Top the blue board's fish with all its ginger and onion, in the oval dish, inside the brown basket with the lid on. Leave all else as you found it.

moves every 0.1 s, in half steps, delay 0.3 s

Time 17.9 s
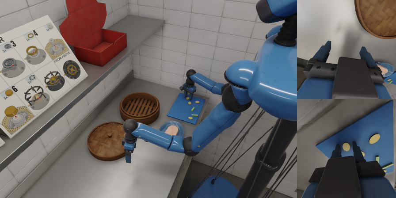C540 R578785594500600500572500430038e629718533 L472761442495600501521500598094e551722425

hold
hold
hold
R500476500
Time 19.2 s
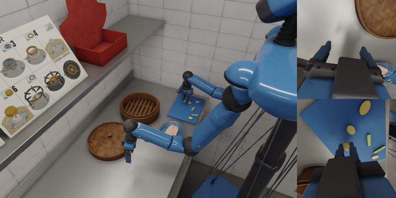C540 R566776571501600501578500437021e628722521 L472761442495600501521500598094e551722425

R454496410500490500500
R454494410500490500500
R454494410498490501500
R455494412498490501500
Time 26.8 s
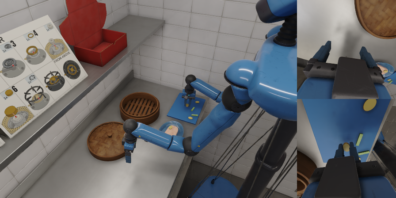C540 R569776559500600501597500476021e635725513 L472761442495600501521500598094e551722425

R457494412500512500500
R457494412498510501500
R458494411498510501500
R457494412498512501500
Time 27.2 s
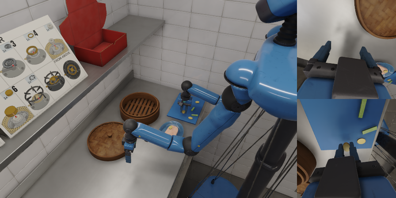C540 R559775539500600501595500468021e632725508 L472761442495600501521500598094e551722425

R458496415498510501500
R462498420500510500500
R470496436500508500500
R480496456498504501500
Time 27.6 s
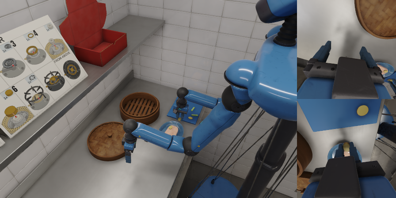C540 R550774519500600500592500460021e627724504 L472761442495600501521500598094e551722425

R490498480498502501500
R498500494
hold
hold
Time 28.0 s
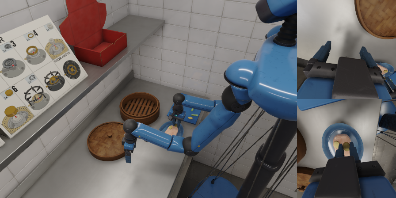C540 R544773507501600500590499456021e623723501 L472761442495600501521500598094e551722425

hold
hold
R499518503
R499536503
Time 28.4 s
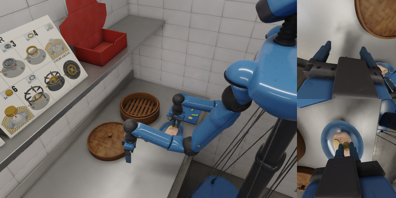C540 R544773507501600500590499455021e623723501 L472761442495600501521500598094e551722425

R501536502
R500526500500500500508
R500514500
hold
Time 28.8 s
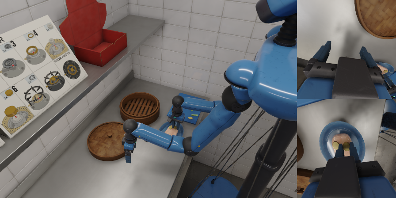C540 R544779507501600500590499456021e623723501 L472761442495600501521500598094e551722425

hold
hold
hold
hold
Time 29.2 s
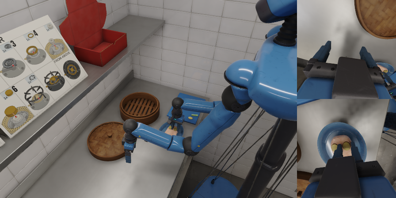C540 R544781507501600500590499456029e623723501 L472761442495600501521500598094e551722425

hold
R500474500
R504452505500500500493
R524458531500502500500
R546478560500504500500
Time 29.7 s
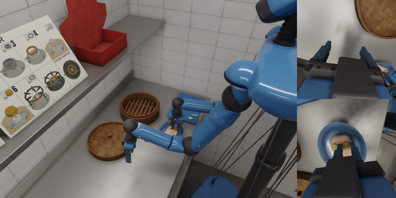C540 R544779507501600500590499456029e623723501 L472761442495600501521500598094e551722425

R556490575500506500500
R558496581500506500500
R558498581500506500500
R557498579502506499500
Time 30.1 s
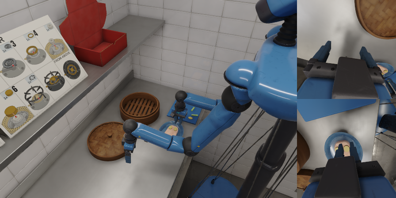C540 R552773518500600500588500453022e630725504 L472761442495600501521500598094e551722425

R556496577502506499500
R557496579501506497500
R557498579501506497500
R559498578502506499500
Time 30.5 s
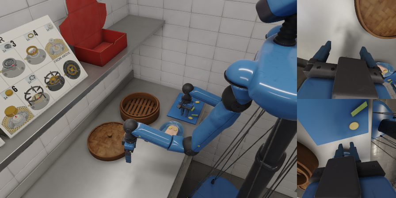C540 R564772536500600499586500449022e638727506 L472761442495600501521500598094e551722425

R556498575500506500500
R550498571
R540498556502504499500
R527498537
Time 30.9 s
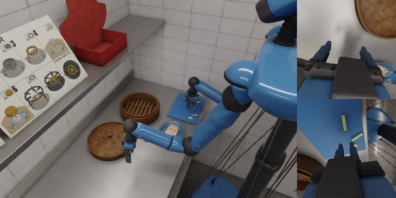C540 R577772553500600499584500445022e642728509 L472761442495600501521500598094e551722425

R513498519
hold
hold
hold
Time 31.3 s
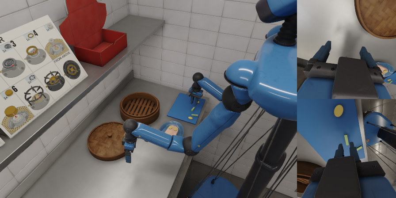C540 R583771562500600500583500444022e643727511 L472761442495600501521500598094e551722425

R496520495
R495542491
R497550492
R499546496
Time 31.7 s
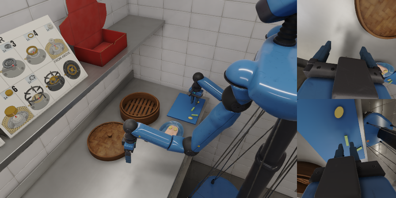C540 R583773562500600500583500444022e643728511 L472761442495600501521500598094e551722425

R499536498
R500524500
R502512499
R502504499
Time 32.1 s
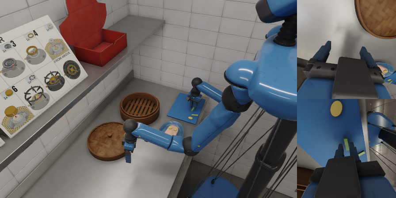C540 R582784561500600500583500444022e644728510 L472761442495600501521500598094e551722425

hold
R500500500500500500497
R500500500500500500496
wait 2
R500498500500500500497
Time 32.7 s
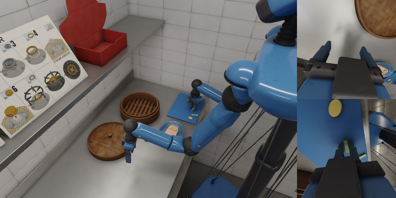C540 R583785561500600500583500444022e644728510 L472761442495600501521500598094e551722425

hold
R500500500500500500497
hold
R500500500500500500497
